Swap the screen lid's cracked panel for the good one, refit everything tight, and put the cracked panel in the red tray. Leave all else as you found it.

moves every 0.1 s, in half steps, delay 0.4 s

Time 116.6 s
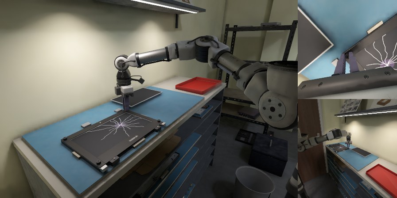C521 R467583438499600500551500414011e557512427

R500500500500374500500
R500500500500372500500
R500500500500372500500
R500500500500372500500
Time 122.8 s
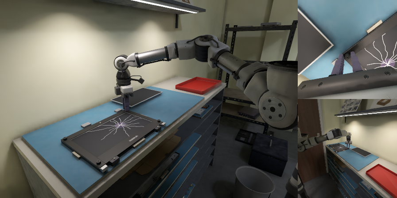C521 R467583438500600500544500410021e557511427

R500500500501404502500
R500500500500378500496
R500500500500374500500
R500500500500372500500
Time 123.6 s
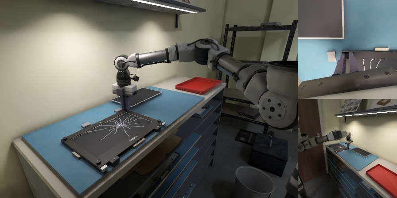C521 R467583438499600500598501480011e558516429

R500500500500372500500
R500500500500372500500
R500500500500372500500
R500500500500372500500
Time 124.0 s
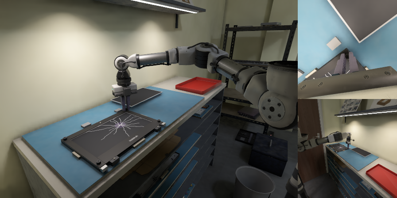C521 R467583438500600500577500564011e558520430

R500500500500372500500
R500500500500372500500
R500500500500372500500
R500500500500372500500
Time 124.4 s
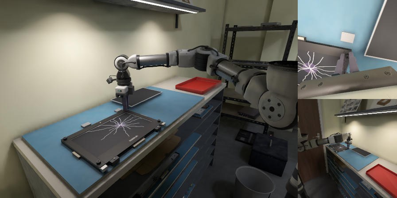C521 R467583438500600500488500599011e558523431

R500500500500374500500
R500500500500374500500
R500500500500372500500
R500500500500372500500
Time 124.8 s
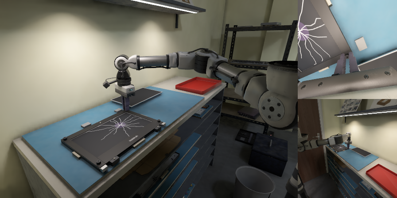C521 R467583438499600500415499553011e559526432

R500500500500372500500
R500500500500372500500
R500500500500380500500
R500500500500422500500
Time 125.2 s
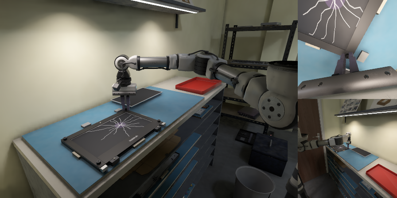C521 R467583438499600500406499467011e559528432

R500500500500468500500
hold
hold
R500500500500502500510
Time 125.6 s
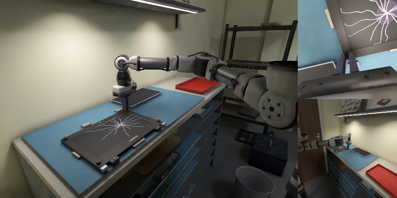C521 R467583438499600500452500412011e559530433

R500500500500504500500
R500500500500506500500
R500500500500514500500
R500500500500554500500
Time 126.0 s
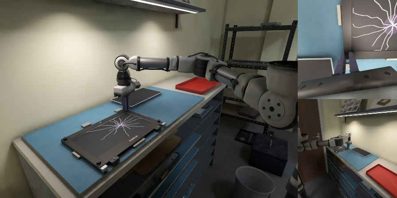C521 R467583438499600500456500410011e559530433

R500500500500596500500
R500500500500622500500
R500500500500626500500
R500500500500628500500
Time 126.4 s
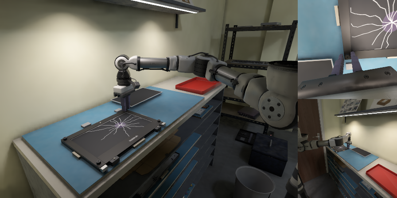C521 R467583438499600500435500424021e559530433

R500500500500628500500
R500500500498628501500
R500500500500628500500
R500500500500628500500
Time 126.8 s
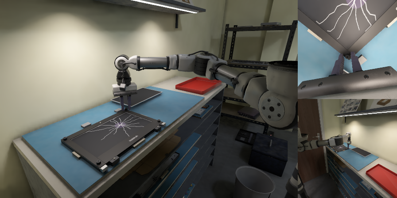C521 R467583438499600500400499501021e559528432

R499498498500626500500
R500500500500626500500
R501500502500628500500
R500500500500628500500
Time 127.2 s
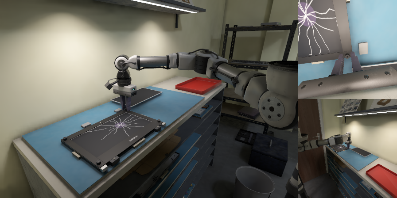C521 R467583438499600500438499579021e558525432

R500500500500628500500e504492498
R500500500500628500500
R500500500500628500500
R500500500500628500500
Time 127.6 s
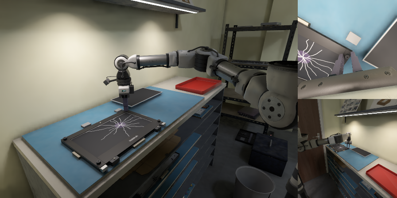C521 R467583438500600500522500598021e558522431

R500500500500626500500
R500500500500626500500
R500500500500628500500
R500500500500628500500
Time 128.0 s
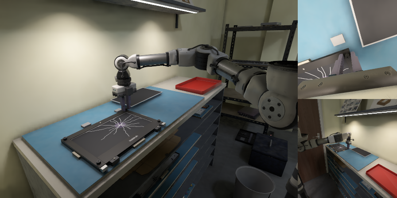C521 R467583438500600500584500554021e558520430

R500500500500628500500
R500500500500628500500
R500500500500620500500
R500500500500578500500
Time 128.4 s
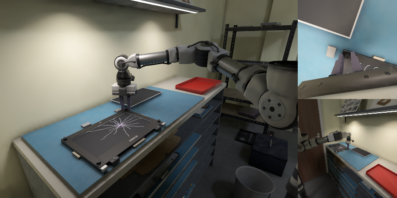C521 R467583438499600500595501469021e558516429

hold
hold
R500500500500500500500
hold
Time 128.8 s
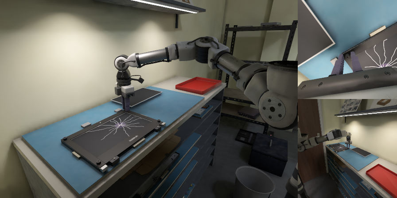C521 R467583438499600500546501411021e557512428

hold
R500500500500498500486
R500500500500496500500
R500500500500494500500
R501500502500486500500
R501500502500446500500
R500500500500404500500
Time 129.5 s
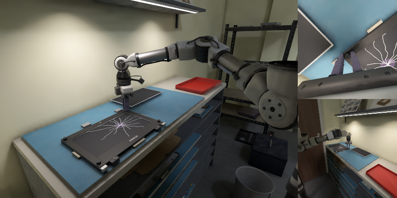C521 R467583438499600500546501411019e557512428

R500500500500378500495
R500500500500374500500
R500500500500372500500
R500500500500372500500
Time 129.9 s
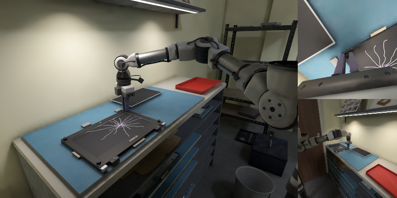C521 R467583438499600500580501440012e558514428

R500500500500372500500
R500500500500374500500
R498498501500372500500
R498498501500372500500
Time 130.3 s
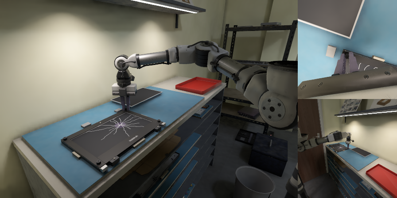C521 R467583438499600500597501525012e558518430

R498498501501372502500
R498498501501372502500
R498498501501372502500
R498498501500372500500
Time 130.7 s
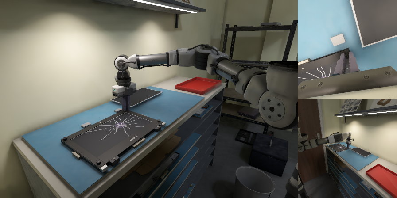C521 R467583438500600500552500586012e558522431

R498498501500374500500
R498500501500374500500
R499500498500372500500
R499500498500372500500
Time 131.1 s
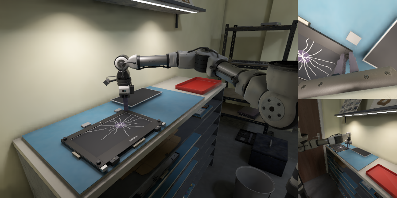C521 R467583438500600500456500590011e558525432

R500500500500372500500
R500500500500372500500
R500500500500372500500
R499500498500372500500
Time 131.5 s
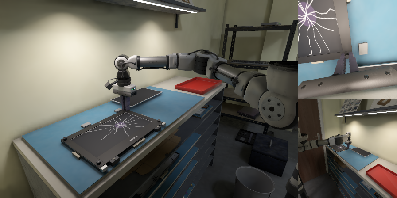C521 R467583438500600500406500533011e558527432

R500500500500372500500
R500500500500380500500
R500496500500422500500
R500494500500468500500
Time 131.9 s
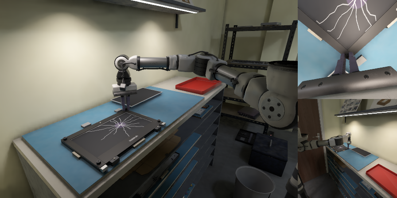C521 R467583438499600500422500438011e559529432

R500492500
R500494500
hold
hold
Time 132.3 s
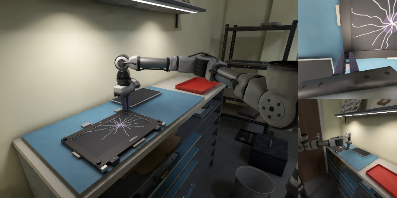C521 R467583438499600500457500410011e559530433

hold
R493486499500518500500
R485476497500540500500
R472480494500574500500
R465492493500602500500
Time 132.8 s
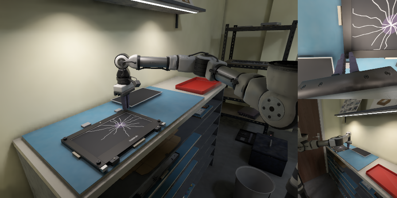C521 R467582438499600500457500410011e559530432

R457500491500618500500
R457500491500622500500
R457500491500622500500
R458502492500622500500
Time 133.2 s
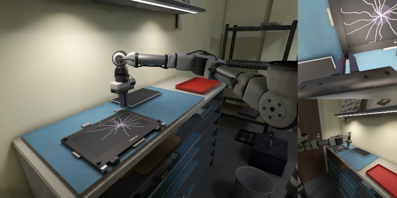C521 R463578437499600500428499431011e553527430

R460510491500610500500
R466522495500592500500
R480536497501558502500
R492542497501526502500
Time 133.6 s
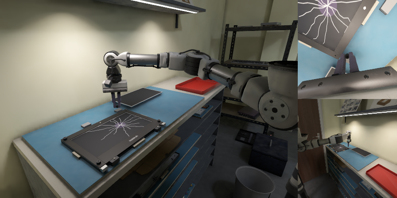C521 R454579435500600500402500519011e544526425

R500534500
R500520500
R500508500500500500500
hold
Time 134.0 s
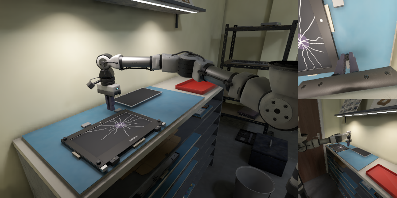C521 R449585434499600500420499560011e540529423

hold
R500500500500500500510
hold
hold
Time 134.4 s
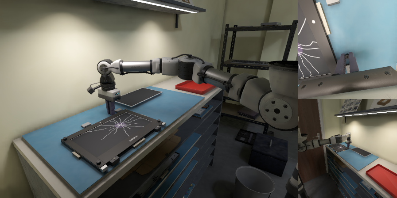C521 R449587434499600500420499560011e540530423

hold
R500498500
R500480500
R498462496500506500500
R490454480500534500500
R482462460500564500500
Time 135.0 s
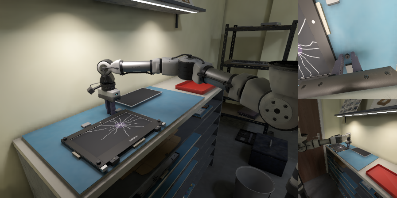C521 R449587434499600500420499560021e540530423

R472476440500592500500
R467492431499608498500
R465500428499614498500
R465502428500616500500
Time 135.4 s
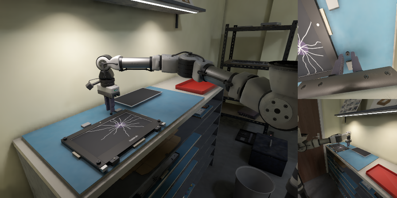C521 R448580431499600500430499571021e538526421

R465500428500618500500
R465500428500618500500
R465500428500616500500
R466502430500616500500
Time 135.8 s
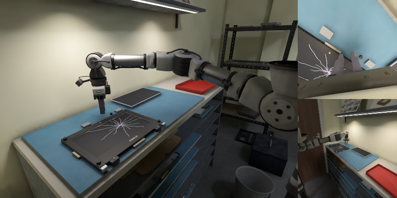C521 R441579418500600500496500600021e531524416

R466500430500618500500
R467500427500618500500
R465500428500618500500
R465500428500616500500
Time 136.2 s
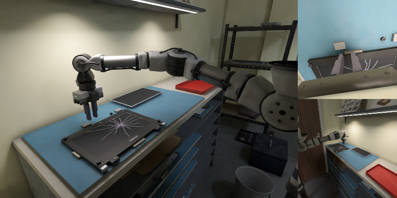C521 R434579403500600500570500571021e524522409

R468502433500608500500
R472502440500596500500
R479500455500576500500
R485500467500554500500
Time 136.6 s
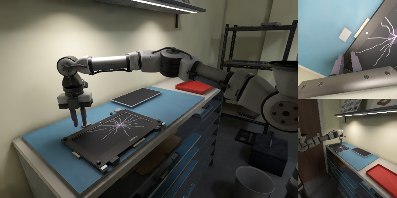C521 R427579388499600499600501497021e517521399

R493500481500532500500
R495500489500518500500
R497500495500508500500
R499500498
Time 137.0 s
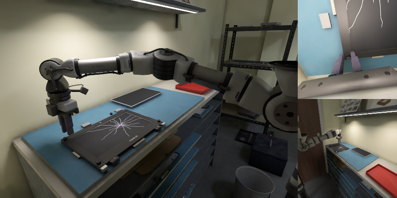C521 R422579377499600499580500440021e512521392

hold
hold
R498512501500506500500
R498524501500512500500
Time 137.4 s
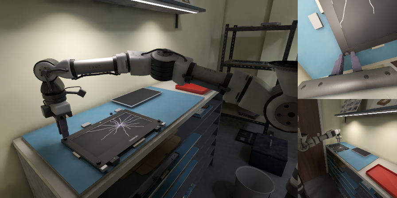C521 R421579375499600500572500431021e511521390

R498526501500512500500
R501516502
R500506500
R500502500
hold
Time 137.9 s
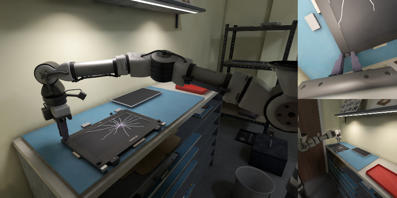C521 R421582375499600500568500426021e511523390

hold
hold
R500500500500500500478
hold
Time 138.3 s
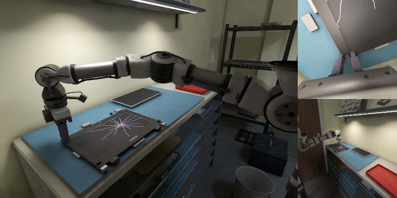C521 R421583375499600500567500426021e511523391

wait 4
R500500500500472500500
R500500500500426500500
R500500500500388500500
R500500500500374500500
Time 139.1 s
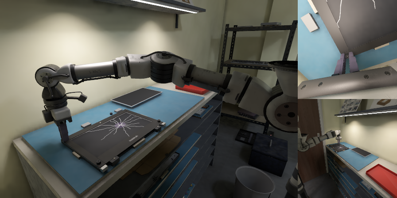C521 R421583375499600500567500426011e511523391

R500500500500372500500
R500500500500372500500
R500500500500370500500
R500500500500370500500
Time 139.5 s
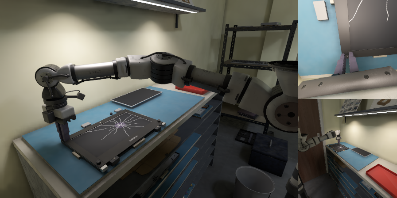C521 R421583375499600500596500472011e511524391

R500500500500372500500
R500500500500372500500
R500500500500372500500
R500500500500372500500
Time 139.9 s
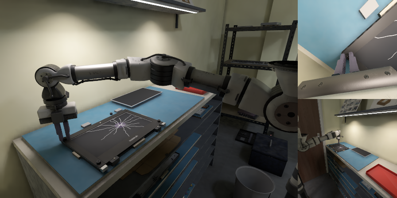C521 R421583375500600500582501558011e510526391

R500500500500372500500
R500500500500370500500
R500500500500370500500
R500500500500372500500
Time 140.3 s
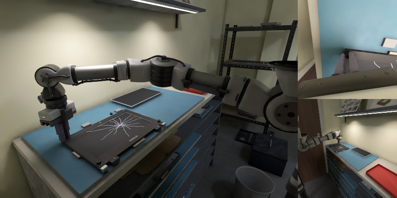C521 R421583375500600500506500600011e510527392

R500500500500372500500
R500500500500372500500
R500500500500372500500
R500500500500372500500
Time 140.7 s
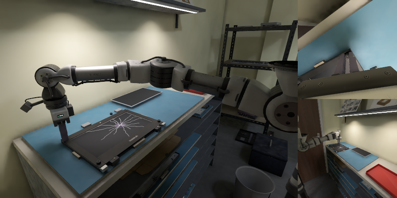C521 R421583375499600500419500558011e510529392

R500500500500370500500
R500500500500370500500
R500500500500372500500
R500500500500372500500
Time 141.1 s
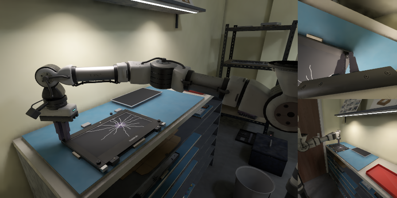C521 R421583375499600500401499484011e510530392

R500500500500398500500
R500500500500446500500
R500500500500484500500
hold
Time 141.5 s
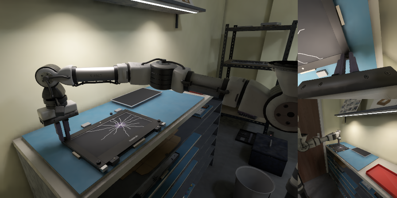C521 R421583375499600500451499413011e510530393

hold
R500500500500502500510
R500500500500504500500
R500500500500506500500
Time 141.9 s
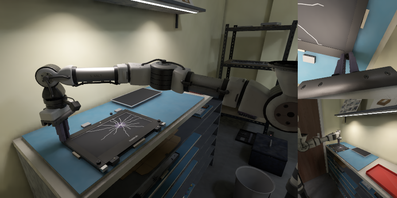C521 R421583375499600500484500401011e510531393

R500500500500514500500
R500500500500554500500
R500500500500596500500
R500500500500622500500
R500500500500628500500
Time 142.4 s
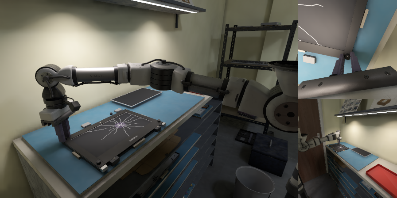C521 R421583375499600500479500402021e510531393

R500498500500628500500
R500498500500626500500
R500500500500626500500
R500500500500628500500
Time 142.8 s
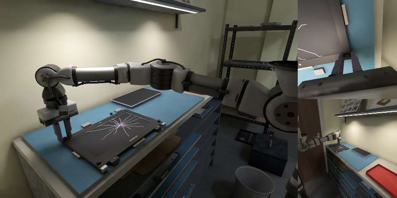C521 R421583375499600500425499434021e510530392

R500500500500628500500
R500500500500628500500
R500500500500628500500
R500500500500628500500
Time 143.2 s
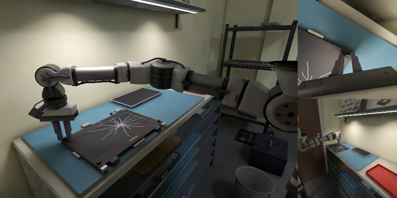C521 R421583375500600500404500528021e510529392

R500500500500628500500
R500500500500626500500
R500500500500626500500
R500500500500628500500
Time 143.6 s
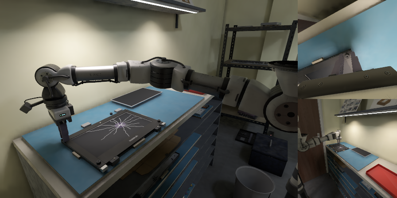C521 R421583376500600500452500588021e510528392

R500500500500628500500
R500500500500628500500
R500500500500628500500
R500500500500628500500
